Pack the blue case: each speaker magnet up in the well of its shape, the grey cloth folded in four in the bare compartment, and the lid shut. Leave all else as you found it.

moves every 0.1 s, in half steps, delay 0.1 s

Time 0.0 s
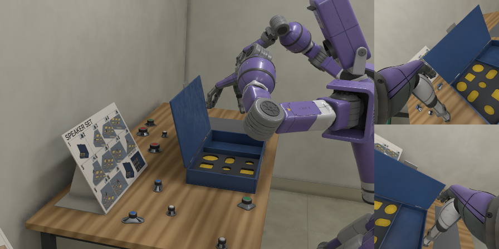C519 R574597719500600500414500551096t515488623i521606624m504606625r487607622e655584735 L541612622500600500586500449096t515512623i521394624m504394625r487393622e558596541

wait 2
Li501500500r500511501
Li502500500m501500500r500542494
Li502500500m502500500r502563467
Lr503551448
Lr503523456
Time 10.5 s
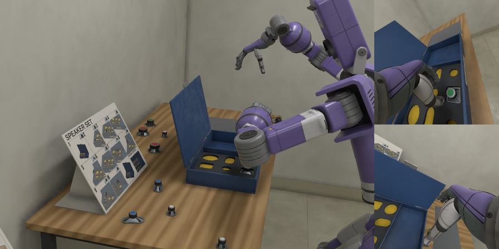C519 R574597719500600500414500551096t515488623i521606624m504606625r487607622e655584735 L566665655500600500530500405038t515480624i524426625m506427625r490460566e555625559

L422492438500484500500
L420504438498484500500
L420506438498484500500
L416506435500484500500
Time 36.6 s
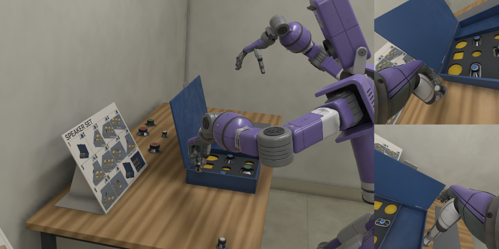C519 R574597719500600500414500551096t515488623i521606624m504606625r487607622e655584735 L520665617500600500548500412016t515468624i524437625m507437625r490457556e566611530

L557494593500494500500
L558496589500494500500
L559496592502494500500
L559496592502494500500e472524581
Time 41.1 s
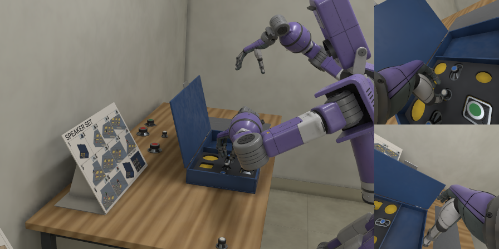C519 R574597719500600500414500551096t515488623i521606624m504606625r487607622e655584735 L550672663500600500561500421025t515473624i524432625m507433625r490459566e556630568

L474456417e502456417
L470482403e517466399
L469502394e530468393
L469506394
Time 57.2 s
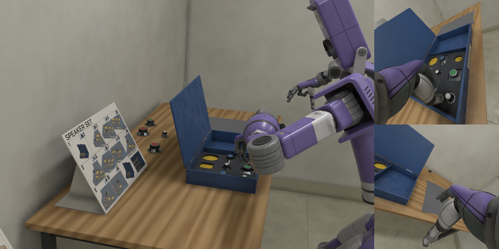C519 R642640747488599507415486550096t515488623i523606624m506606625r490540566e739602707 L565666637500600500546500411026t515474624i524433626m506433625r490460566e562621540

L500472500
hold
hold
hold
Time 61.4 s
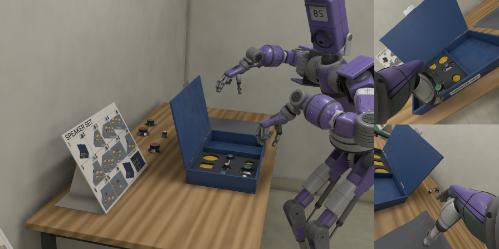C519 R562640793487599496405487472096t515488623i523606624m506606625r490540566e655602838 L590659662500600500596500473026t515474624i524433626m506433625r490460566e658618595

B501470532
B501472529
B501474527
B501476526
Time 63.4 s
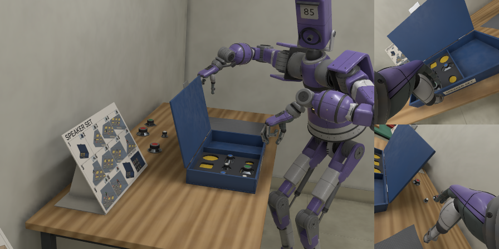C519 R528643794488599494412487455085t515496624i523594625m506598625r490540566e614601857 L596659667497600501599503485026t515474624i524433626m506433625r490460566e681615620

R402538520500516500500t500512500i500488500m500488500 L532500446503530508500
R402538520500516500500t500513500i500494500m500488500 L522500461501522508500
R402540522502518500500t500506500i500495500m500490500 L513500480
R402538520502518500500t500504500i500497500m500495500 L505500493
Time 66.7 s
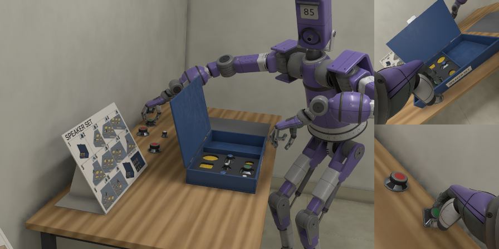C519 R462689808488599500401488493029t516526624i524570625m507570625r490541562e559613816 L602659656492600503594509466026t515474624i524433626m506433625r490460566e698606622

R500496500
R500474500r500501497
R500446502
R506420503
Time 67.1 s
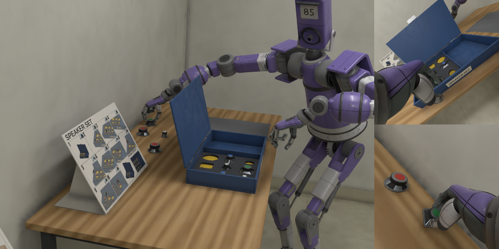C519 R462688808488599500401488493029t515525624i524569625m507570625r490541560e559611817 L602659656492600503594509466026t515474624i524433626m506433625r490460566e698606622

R518406505r500501498e523444550
R539410510498504498500
R562420517498510498500
R582434522500514498500
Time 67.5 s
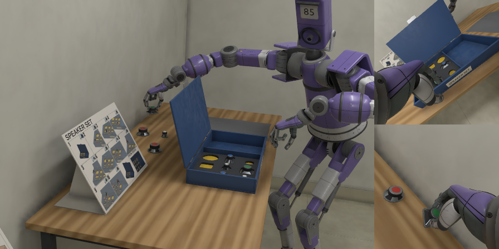C519 R466669809488599500401488495029t515525624i524569625m507570625r490542557e565601828 L602659656492600503594509466026t515474624i524433626m506433625r490460566e698606622

R592446523500516498500
R598456520498516498500
R601462515499514496500
R603474499501504496500
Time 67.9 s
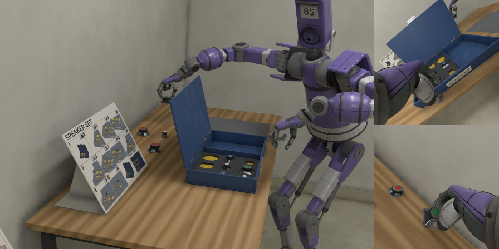C519 R485657814489599501401489506029t515525624i524569625m507570625r490542556e582599844 L602659656492600503594509466026t515474624i524433626m506433625r490460566e698606622

R605486485501488496500e581516538
R602500468500468498500
R597512456498452498500
R593524447500446498500
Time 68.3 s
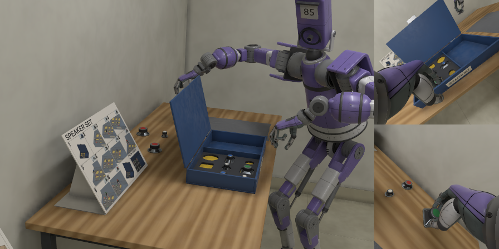C519 R504653812490599501401489502029t515525624i524569625m507570625r490542556e599601853 L602659656492600503594509466026t515474624i524433626m506433625r490460566e698606622

R590530440500446498500e550502515
R588532436500446498500e541502510
R586532436498446498500e533498507
R586534438498446498500e525490506
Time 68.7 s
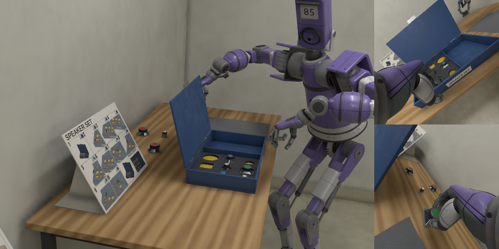C519 R525658799490599497408490461029t515525624i524569625m507570625r490542556e610602856 L602659656492600503594509466026t515474624i524433626m506433625r490460566e698606622

R582532437498448498500e510490501
R579530431500446498500e494490499
R574526424500446500500e477492495
R557522415498456500500e453498489
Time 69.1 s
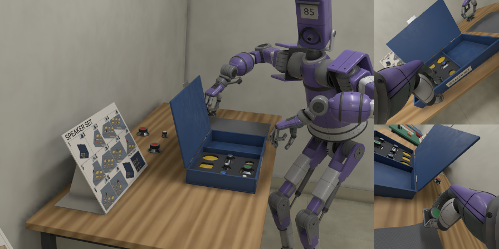C519 R543665785493600494430490429029t515525624i524569625m507570625r490542556e613601857 L602659656492600503594509466026t515474624i524433626m506433625r490460566e698606622

R540516405498468500500e426504481
R517508399e408506468
R500500391498502500500
R485496393498508500500
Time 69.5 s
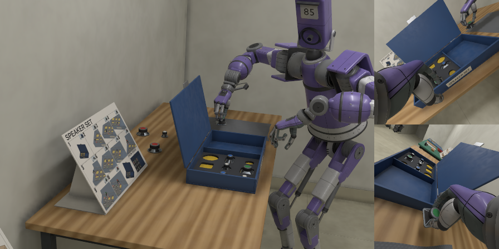C519 R552669765494599492449490414029t515525624i524569625m507570625r490542556e599601853 L602659656492600503594509466026t515474624i524433626m506433625r490460566e698606622

R477492394498508500500
R473492393500510500500e383486412
R473490393500510500500t503518495i498490497m499491497r500501499e395482404
R475490393498508500500e410484398
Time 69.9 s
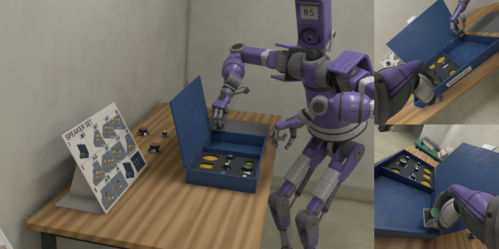C519 R548668742494599492444490418029t515525624i524569625m507570625r490542556e574600837 L602659656492600502594509466026t515474624i524433626m506433625r490460566e698606622

R475492393498508502500
R475492395498508502500
R475490395498508500500
R473490393498508500500t500519495
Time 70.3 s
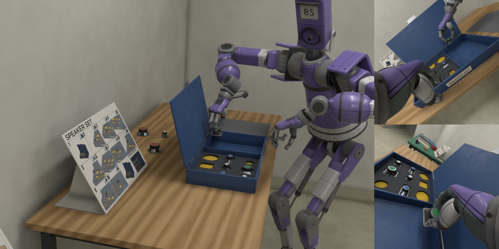C519 R542666719493599492439489421029t517525624i523569625m506569625r490543555e557598815 L602659656492600503594509466026t515474624i524433626m506433625r490460566e698606622

R475492393500508502500e467496392
R475492395500508502500e476492387
R475492395498508502500e485496393
R475496397498508502500e493504394
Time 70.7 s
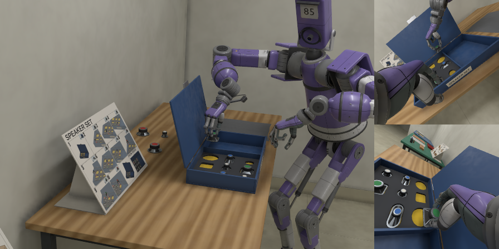C519 R537665699493599492435489425029t516525624i523569625m506569625r490543555e549597791 L602659656492600503594509466026t515474624i524433626m506433625r490460566e698606622

R474502399500508502500
R478530412500508500500
R482554431498506500500
R488566460
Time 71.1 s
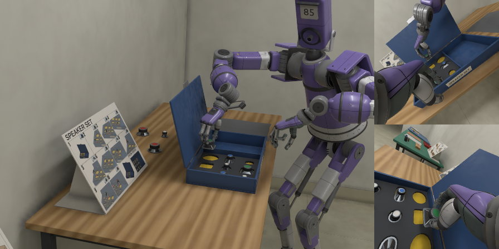C519 R531666675492599492430489429029t516525624i523569625m506569625r490543555e549599769 L602659656492600503594509466026t515474624i524433626m506433625r490460566e698606622

R494560485e509536479
R498544500500500502500e505522491
R500524502
R499512504
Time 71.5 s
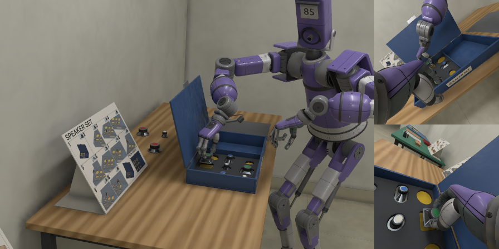C519 R530678669492599491429488430029t516525624i523569625m506569625r490543555e551607762 L602659656492600503594509466026t515474624i524433626m506433625r490460566e698605622

R500504502
hold
hold
R500498500
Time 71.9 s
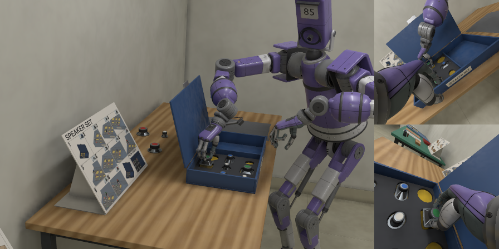C519 R530680670492599492429488430029t516525624i523569625m506569625r490543555e551608762 L602659656492600503594509466026t515474624i524433626m506433625r490460566e698606622

hold
Rt500519495m500492498
R500504500500496500500
R500508500500494500500
R500510500500494500500
R500510500
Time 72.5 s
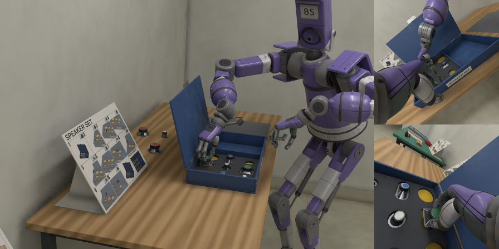C519 R530681670492599491431488429029t515525624i523569625m506569625r490543555e551608762 L602659656492600503594509466026t515474624i524433626m506433625r490460566e698606622

R500510500500498500500
R500510500
R500510500
R500510500
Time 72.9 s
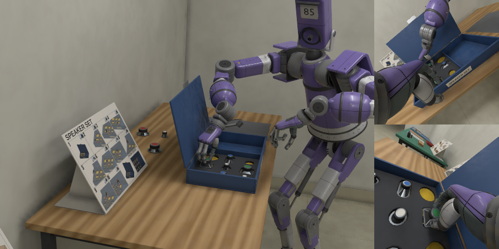C519 R530683670492599491432488427029t514525624i523569625m506569625r490543555e551610762 L602659656492600503594509466026t515474624i524433626m506433625r490460566e698606622

hold
R500502500t501514497i499493499m500493498
Rt500505499i500498499m500498499
Rt500499500i500501500m500501500
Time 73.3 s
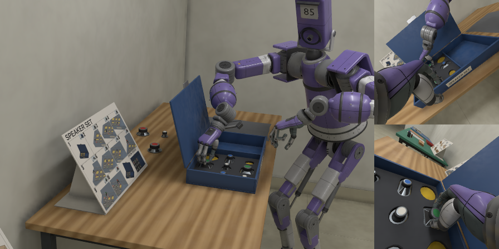C519 R530684670492599491432488427029t515525624i523569625m506569625r490543555e551611762 L602659656492600503594509466026t515474624i524433626m506433625r490460566e698606622

Rt500499500i500501500m500501500
Rt500498500i500502500m500502500
Rt500498500i500502500m500502500
Rt500497500i500503500m500503500
Rt500497500i500501500m500502500r500499502
Rr500498506
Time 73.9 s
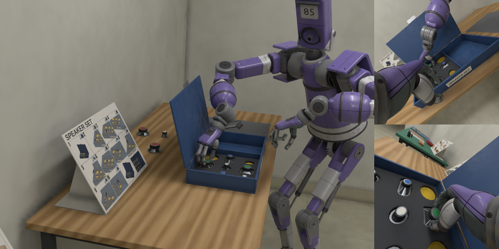C519 R530685670492599491432488427036t514522624i524573625m506573625r490543555e551611762 L602659656492600503594509466026t515474624i524433626m506433625r490460566e698606622

Rr500497507
Rr500498506
Ri500501500r500499505
Rt501500500
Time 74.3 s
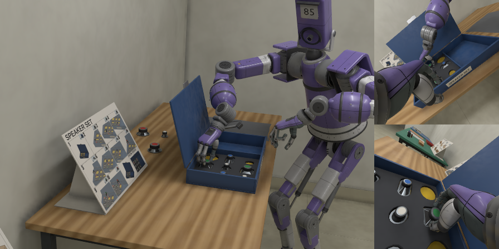C519 R530685670492599491432488427039t514520624i524573625m506574625r490540563e551611762 L602659656492600503594509466026t515474624i524433626m506433625r490460566e698606622

R500496500 L502500498
R500472500 L511500481
R500444500 L522500461
R501420504e490446513 L532500444
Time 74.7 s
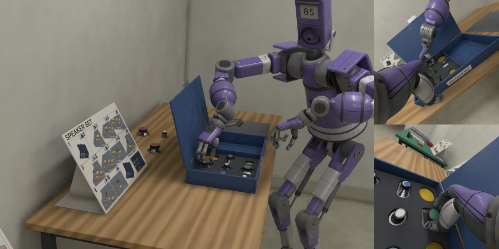C519 R530682670492599491432488427039t515520624i524574625m506574625r490540565e551609762 L603659655492600503594509466026t515474624i524433626m506433625r490460566e699605622

R504410515e490438527 L538500437502502500500
R512420544502494500500t500505499i500498499m500497499e488444553 L532500444
R518444573502488498500t500501500i500498500m500499500e490456581 L522500461500500500500
R522472596503484496500t500506499i500498500m500497499e495472602 L511500479
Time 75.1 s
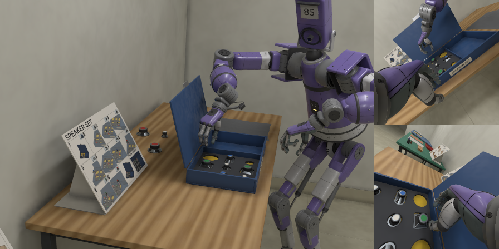C519 R531665674492599491434488426038t515521624i524574625m506574625r490540565e549598769 L610659643491600504593509466026t515474624i524433626m506433625r490460566e708599625

R525490605505484497500t501511498i499495500m500495499r500500497e503482607
R527502607504484499500t500498500i500500501m501500500r500500501e509490604
R527502607504484499500i500502500r500500501
R528502611505484497500m500503501
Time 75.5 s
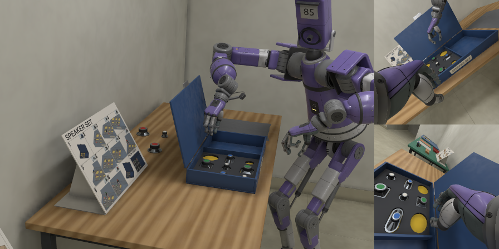C519 R537661698494600493444490418029t516526623i523571626m506570625r490540565e549594791 L611659640492600504594509466026t515474624i524433626m506433625r490460566e709597626

R527500607505484497500
R527504607505484497500
R525504607505484497500e554498603
R526504611505482497500e566500605
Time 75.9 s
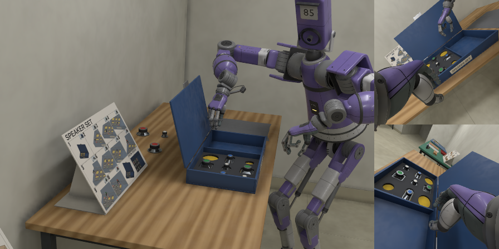C519 R542661718496600494452493413037t515521624i523573625m506572625r490540566e557593815 L611659640492600503594509466026t515474624i524433626m506433625r490460566e709598626

R526502611504482499500
R527502609505484497500
R527502607505484497500
R525502609505484497500
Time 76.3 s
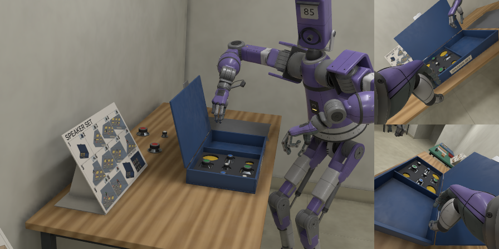C519 R549661744498600497464496407037t515521624i523573625m506572625r490540566e573596836 L611659640492600503594509466026t515474624i524433626m506433625r490460566e709597626

R519502608505484497500
R501504607504484499500
R479506604504486499500e572526531
R448506591502496498500e535518511 L500500500
